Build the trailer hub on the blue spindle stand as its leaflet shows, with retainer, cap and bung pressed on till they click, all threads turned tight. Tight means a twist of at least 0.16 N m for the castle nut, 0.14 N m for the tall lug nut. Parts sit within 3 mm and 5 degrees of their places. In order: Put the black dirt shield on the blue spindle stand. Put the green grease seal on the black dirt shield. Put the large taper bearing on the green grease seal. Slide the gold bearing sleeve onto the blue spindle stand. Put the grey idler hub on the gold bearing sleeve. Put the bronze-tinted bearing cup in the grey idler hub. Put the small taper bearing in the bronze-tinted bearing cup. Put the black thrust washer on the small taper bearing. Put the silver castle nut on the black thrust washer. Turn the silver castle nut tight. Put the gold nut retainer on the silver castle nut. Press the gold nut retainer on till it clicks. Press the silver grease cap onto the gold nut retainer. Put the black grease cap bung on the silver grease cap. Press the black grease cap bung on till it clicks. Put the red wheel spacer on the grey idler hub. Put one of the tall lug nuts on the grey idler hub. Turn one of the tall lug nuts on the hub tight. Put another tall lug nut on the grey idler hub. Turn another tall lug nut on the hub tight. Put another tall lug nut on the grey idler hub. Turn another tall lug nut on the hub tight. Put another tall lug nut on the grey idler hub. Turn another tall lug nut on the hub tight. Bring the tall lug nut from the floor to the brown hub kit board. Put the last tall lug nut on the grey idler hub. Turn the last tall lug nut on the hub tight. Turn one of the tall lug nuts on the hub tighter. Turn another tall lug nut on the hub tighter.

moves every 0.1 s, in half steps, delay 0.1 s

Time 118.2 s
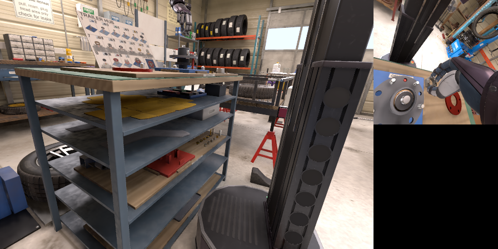C518 R496464473500600500549500413020t513522604i520556605m505554605r491536547l482535542e538398517

R495538552502490500500
R497526522502494500500
R501514506
Rt502511497i499491498m500497499
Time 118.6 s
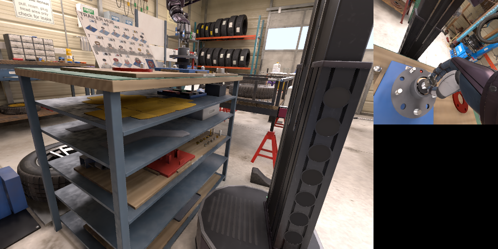C518 R495470483500600500554500416020t512522604i520556605m505553605r491536547l482535542e537397516

hold
hold
hold
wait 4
R500504498
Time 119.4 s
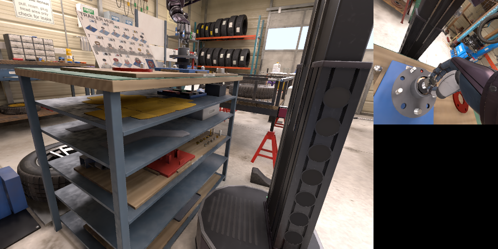C518 R495470483500600500555500416020t513522604i521556606m505553605r491536547l482535542e537398516

R500514498
R500522498
R500516498
hold
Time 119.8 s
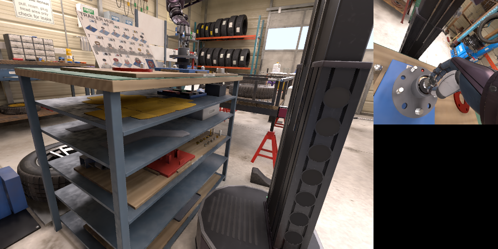C518 R495472483500600500555500416020t513522604i521556606m505553605r491536547l482535542e536399515

hold
R502500498500544500500
R500500500502590500500e559492541
R502498502500620502500i498491497m501499500
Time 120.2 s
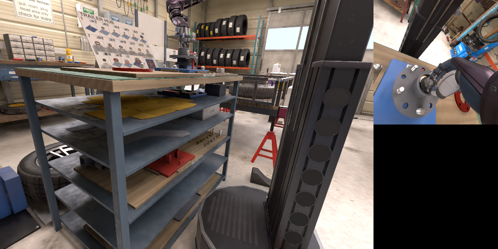C518 R495473483500600500549500413020t513522604i521556606m505553605r491536547l482535542e537400516

R502498500500624502500t503514497i497490497m501498500e586476549
R502498500500622502500t503515496i497489496m500497499
R502500500500618500500t504517495i498488496m500495498
R502498498498590502500e530456515
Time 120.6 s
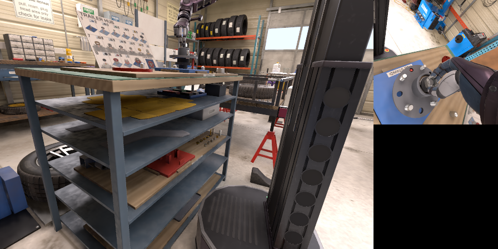C518 R495474483500600501473501404020t511522604i520556605m505553605r491536547l482535542e552396525

R502498498498558502500
R501498496500534500500
R501498496500528500500
R503498497500528500500t504511497i498491497m500498499e482462490
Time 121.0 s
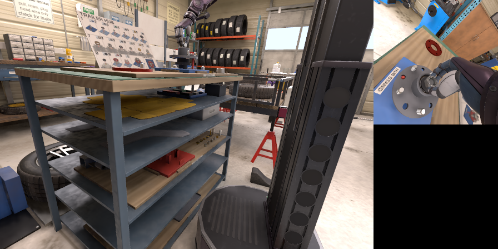C518 R495474484500600500433500426019t511523604i521556605m505553605r491536547l482535542e555388526

R503498497500526500500t505513497i498490497e491480494
R504498493500526500500t505511497
R503498495500528500500t505513497m500497499
R503498497500532500500t505516496i498490497
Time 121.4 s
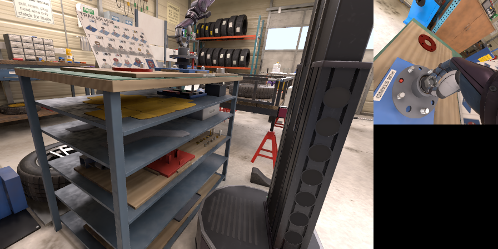C518 R495474484500600500422500438020t511522604i520555605m505553605r491536547l482535542e553384525

R505500497500552498500t506518495i498489497m500496499
R505500497500580498500
R504498499502604500500i498489496
R502498498502618502500i498488496m500495498e494562490
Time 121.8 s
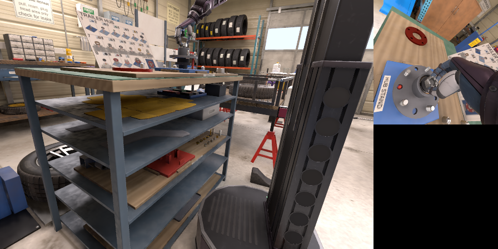C518 R495474484501600500406501466020t511522604i520556605m505554605r491536547l482535542e562396528

R503498497501608504500t503509498i499494498m500497499
R501498496500582502500t499500500i500499500m500501500
R501498496500560500500t499498500i500502500m500503500
R501498496500548500500t500496500i500504500m500504500e468514485
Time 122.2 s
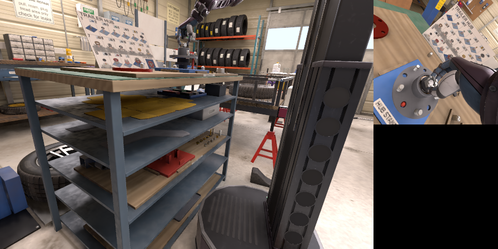C518 R496473484500600500405500532021t510522604i520556605m505554605r491536547l482535542e559406526

R503500495500546500500t502491500i500510500m500511500r500500501l500500501e459500483
R503500497500542498500t503491500i500508500r500497503l500498504e439462481
R502500500502528498500t502495500r500499504l500499503e448456485
Rt501499500r500498504l501499505
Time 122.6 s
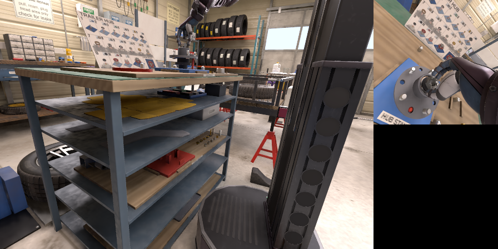C518 R496473483499600499419500558038t511513604i520565605m505564605r491535548l482535544e551406523

Rt500501500r500500505l501499503
Rl501499503
Rr500500502
Rr500500502l500500501
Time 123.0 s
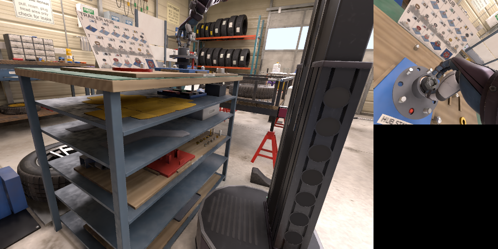C518 R496473484500600500422500563041t512512604i520566605m505566605r492534554l482533549e548402522

R499500496500490500500l500500501
R497500495500452498500r500500501
R497500495500410498500e553470528
R499500496500382500500
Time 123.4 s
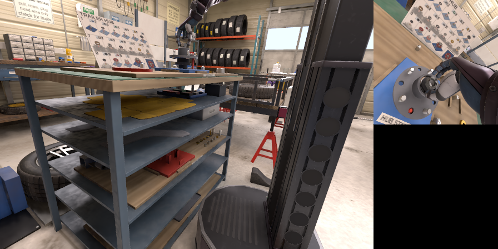C518 R495474484500600500416500555041t512513604i520566605m505566605r492534556l482533550e549401523

R501500496498376500500
R501500496498378500500
R499498496498384500500
R497496497498412502500e461424483
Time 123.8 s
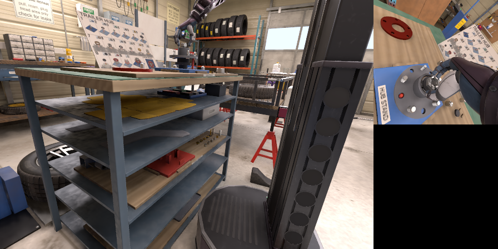C518 R496474483502600501402502481041t512513604i520566605m505566605r492534556l482533550e558393527

R496494501500444502500e463444482
R500496502500466502500e482478490
R502498502500472500500e493496496
R500500498500474500500
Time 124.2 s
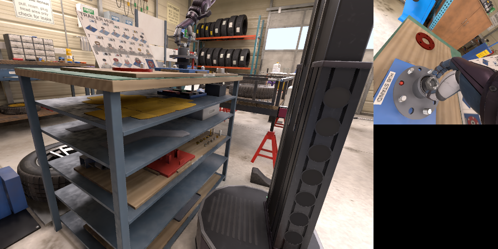C518 R495474483501600500420501440041t512513604i520566605m505566605r492534556l482533550e552383524

R499500496500472500500
R501498494500470500500
R503498497500470500500
R502498498500460500500
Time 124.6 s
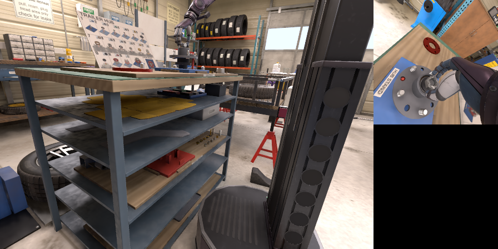C518 R495474483501600500432501427041t512513604i520566605m505566605r492534556l482533550e555389526

R500500498500430500500
R500500498500400500500t500505500i500495500m500495500e468542485
R499500496498382500500
R499498496498378500500t500505500i500495500m500495500e421522458
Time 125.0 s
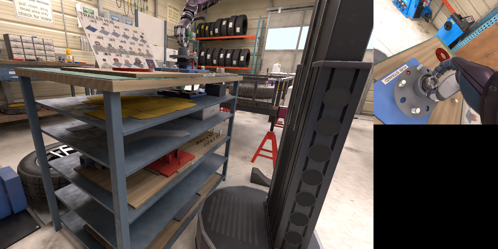C518 R495474484501600501467501406039t512514604i520565605m505565605r492534556l482533550e554397525

R499498496498376500500t500504500i500495500m500495500
R501498496500402500500t500504500i500495500m500495500e428498454
R500500498502482500500t500504500
R502500500504564501500t500504499r500500499
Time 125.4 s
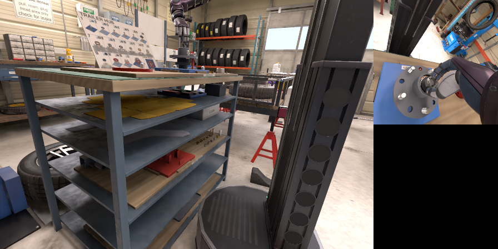C518 R495474483501600499541499409026t512519605i520558605m505558605r492534556l482533550e539400517

R503500503502612500500t501509498i499495499m500497499r500500498l500500498e579486550
R504498501502624500500t502514496i499492498m500494498r500500497l501500498
R502500498502624500500l501500498e568466535
R501498496502614500500i499490497m500493497r500500498l501500498
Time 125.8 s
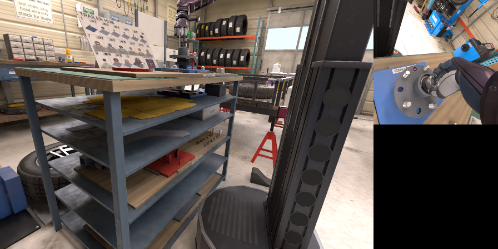C518 R495474484501600500489501401021t511523604i520557606m505556605r492534554l482533549e549397523

R501498496500584502500t503510498i499492498m500495498r500500498
R501498494498552502500t503509498i499493498r500500498l500500498
R501498496498534502500t504509498m500497499r500500498l500500498e487460493
R501498496500528502500t504507499i499495499m500498500r500500498e474452486
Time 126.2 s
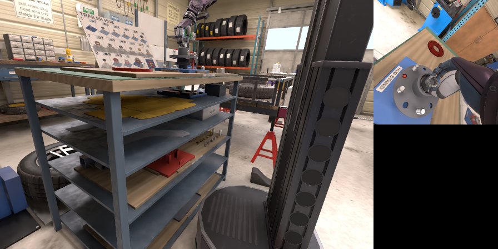C518 R495474484501600501436501423021t511522604i521556605m505554604r492534551l483533546e555390526

R503498495500526500500t504506499i499496499m500499500r500501498l500501499e482462490
R504498493500526500500t503505499e502492500
R504498493500526500500t503505499i499497499m500501500e530528515
R503498495500528500500t503504500i499498500r500501501l500500501e541544519
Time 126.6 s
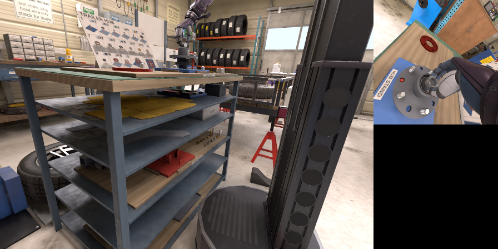C518 R495474484501600500424501435022t512521604i520556605m505554605r492534549l482534545e552383524

R501498496500532500500
R501500494502554500500t504508498i499497499m500498499
R501500496502582500500t504507498i500497499
R500498500502606502500t504506499i500499500m500499500
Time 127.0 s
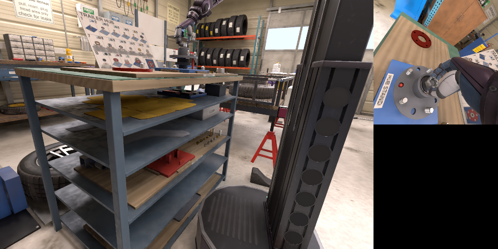C518 R495474483502600500408502460023t511520604i519555605m505556605r492535550l482534546e562397528

R498496498502618502500t504507499i500498500m500498500e486556489
R498496498502606502500t501503500i500498500m500499500
R497498495502580502500t499499500i500499500m500500499
R498498498502560502500t499498500i500502500m500502500
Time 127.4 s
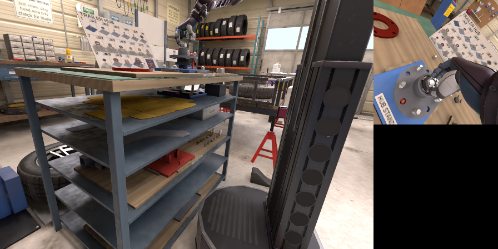C518 R495474483501600500402501521024t512520605i520556606m505556605r492535550l482534546e559405526

R500498498502552500500t500496500i499505500m500504500e465516482
R499498494500550500500t502494500i500509500m500508500r500500501l500500501e445484480
R498500498502516500500t502494500m500507500r500500502e453448490
R498498502502456500500t501497500r500500503l500500501e501434513
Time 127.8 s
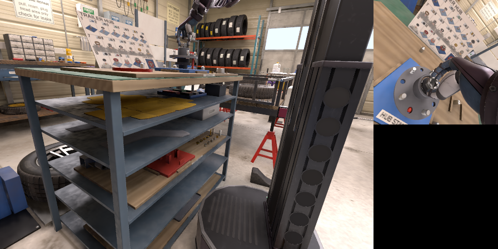C518 R495474483500600499416501555033t511515605i520561606m505561605r492535550l482534546e552407523

R502500502502404498500r500500502l500500501
R506500501500380498500r500500502l500500501
R506500499500376500500l500500501
R503498495498376500500t501501500l500500501
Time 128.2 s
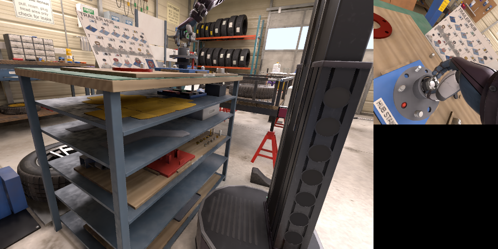C518 R495474483501600500401501513040t512512605i520565606m505565605r492535553l482534547e556397526

R497496493498392502500r500499501l500500501e468422487
R494494499498428502500r500499502l501499502e457430481
R496496501500456502500e472460486
R500498502500470500500e487486493
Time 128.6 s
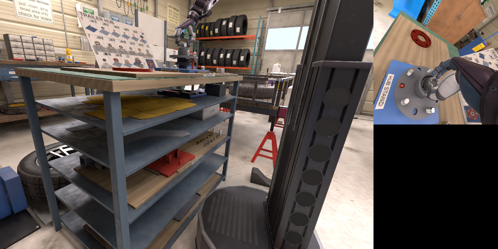C518 R495474483501600500415501448040t513513605i520565606m505565605r492534555l482533549e553385525

R500498500500472502500
R498498498500472502500
R501500494500472500500
R503500495500472500500
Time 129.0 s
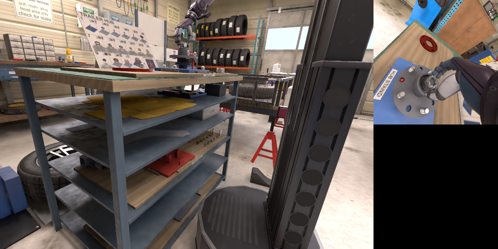C518 R495474484500600500426500433040t513513605i520565606m505565605r492534556l482533550e553385525

R503498497500470500500
R500500498500452500500
R500500498500420500500e485542493
R501500496500392500500t500505500i500494500m500495500
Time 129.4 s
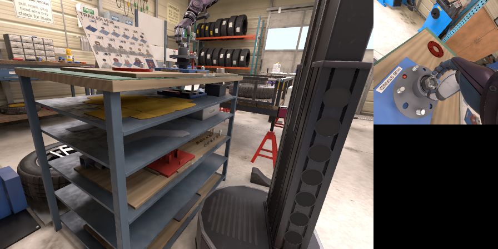C518 R495474484501600500442501418040t513513605i520565606m505565605r492534556l482533550e556393526

R499498496498378500500
R499498496500376500500t500505500i500494500m500495500e419524456
R499498496500376500500t500505500i500496500m500495500
R501498496500400500500t500504500e425496451
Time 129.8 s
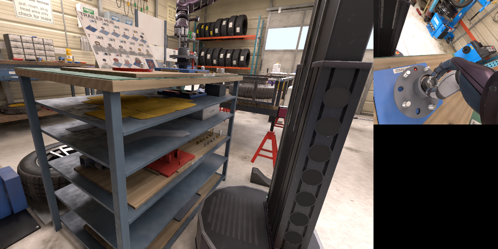C518 R495474483500600500512500401030t513517605i520559606m505560605r492534556l482533550e546400521

R500500498500442498500t500503499i500497499m500499499r500500499
Rt500509498i499494499m500496499r500500498l500500499
Rt501514496i499491498m500494498r500500497l500500498
Rt501514496i499490497m500493498
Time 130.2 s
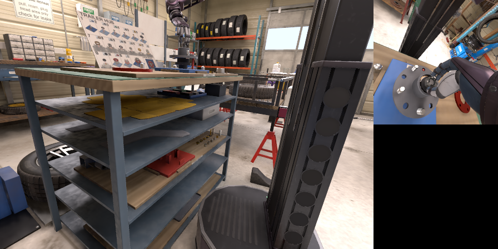C518 R495474483501600499555499416023t513522604i520557606m505557605r492534555l482533549e536399515

R502500500502508500500t502515496i499489497m500493498r500500498l501500498
R502500500502546500500t502514496r500500498l501500498
R502500500504588501500t502513496i498490497m500495498r500500498
R502500500502616500500t503511497i498492498m500497499r500500498l500500498e583486553
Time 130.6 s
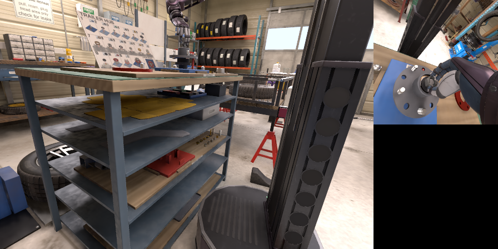C518 R495474483501600500540499408020t511523604i521556605m505554604r492534552l483533547e541399518

R502500498502622502500t504508498i498493498m500499499r499500498l500500498
R502500498500624502500t504507499i499494499r499500498e574470538
R502498498500618500500t504506499m501499500r500500498l500501499
R503498497500592500500t504508498i499492498r500501498l500501499
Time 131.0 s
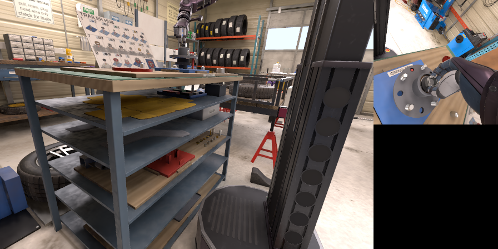C518 R495474484500600501473501404020t511523604i520557605m505555604r492534550l483533545e552396524

R501498494500558502500t503507499i498493498
R501498494500536502500t504505499i499494499m500499500l500501499
R501498494500528502500t504505499i499495499m500501500r500501499
R503498495498528500500t504504499i499496499r500501500l500501500e482460490
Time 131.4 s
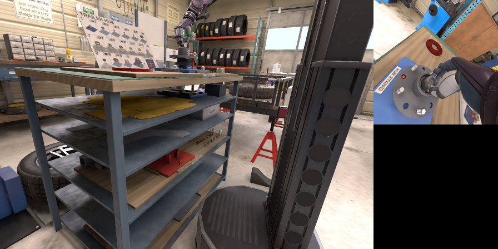C518 R495474484501600501433501425021t512522604i520556605m505555604r492535548l482534543e554388526

R503498495498526500500t503503499i499497499m500502500r500500501l500500501e491480494
R504500493498526500500m500501500r500500502l500500502
R501498494500526500500t503508499i499495499m500498500
R501498496500528500500t504515497i499493498m500495499
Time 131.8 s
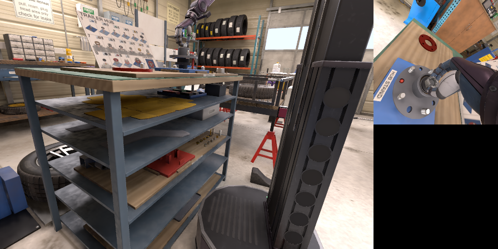C518 R495474483501600500422501438024t512520604i520556605m505556605r492535549l482534544e553384525

R503500495502548500500t504519495i499492498m500493498r500500499l500500499
R501500494502574500500t504516496m500495498r500501498
R501498496502600500500t504512497i499494499m500497499
R498498498502614502500t505509498i500496499m500498499l500501499
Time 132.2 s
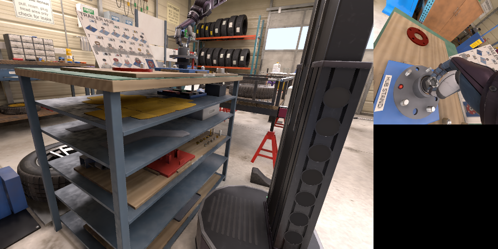C518 R495474483501600500407502463021t512521604i520555605m505555605r492535549l482534544e561396528

R499498496502612502500t502506499i500497499m500499499
R499498496499590504500t500501500i500499500m500499500l500500501
R499498496500566502500t499499500i500502500m500502500r500499501l500499501e463522482
R499498496500552500500t500497500i500504500m500504500
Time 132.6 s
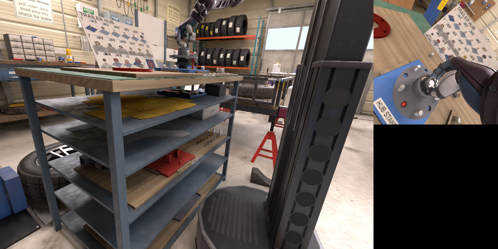C518 R495474484500600500405500530023t511520605i520555605m505556604r492536548l481535543e559407526

R499500494500550498500t501494500i500509500m500508500e445488480
R499500496500526498500t502493500i500508500m500508501r500499504l501499503e446452486
R500500500502468498500t502496500e486432507
R502500502502414498500t501499500l500500503
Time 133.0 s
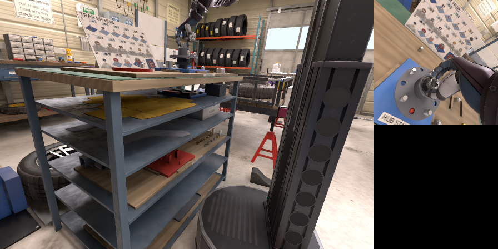C518 R495474483500600499418500557037t511514605i520563605m505563605r492535550l481534545e550405522

R506500501500384498500i500501500m500501500r500500502l500500502
R506498499498376500500t500501500
R503498495498376500500r500500502l500500501
R499498494498386502500l500500501
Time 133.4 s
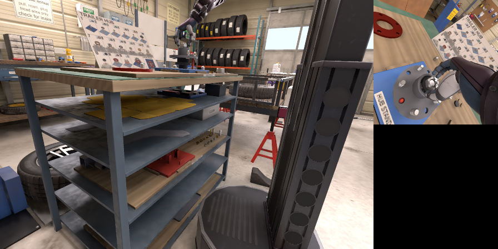C518 R496474483501600500401501487040t512513605i520565605m505565605r492534553l482533548e558393527

R495496497500420502500e453424480
R496496501500452502500r500499501l501499501e468452485
R500498500500468500500e487482493
R502498500500472500500r500500501
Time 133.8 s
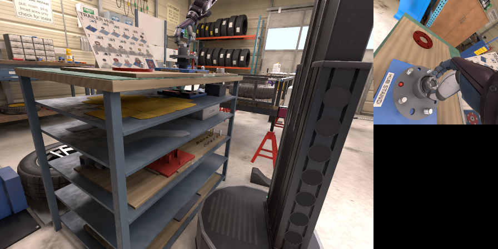C518 R495474483501600500417501444040t512513605i520565605m505565605r492534555l482533549e552384525

R500498498500472500500
R499498496500472500500
R501500494498470500500
R503500497500470500500
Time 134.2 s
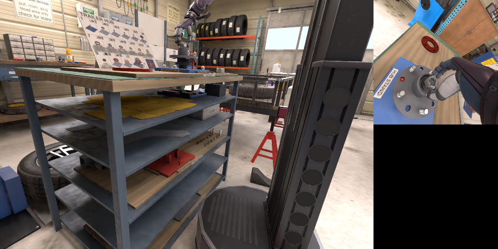C518 R495474484501600501429501430040t512513605i520565605m505565605r492534556l482533550e553386525

R502500498500458500500
R500500498500428500500
R501498496500398500500t500505500i500495500m500495500e461546481
R499498496498380502500
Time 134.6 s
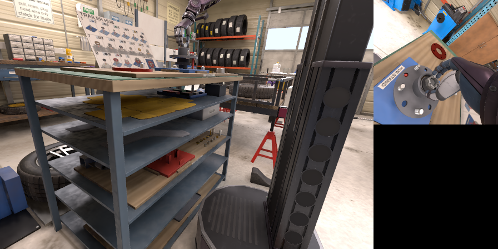C518 R495474484501600501452501412040t512513605i520565605m505565605r492534556l482533550e555395526

R499498496498376502500t500505500i500495500m500495500e421520458
R499500496500376500500t500505500i500495500m500495500
R500498498502410500500t500504500i500496500m500496500e433498459
R500498498502492498500i500498500m500498500
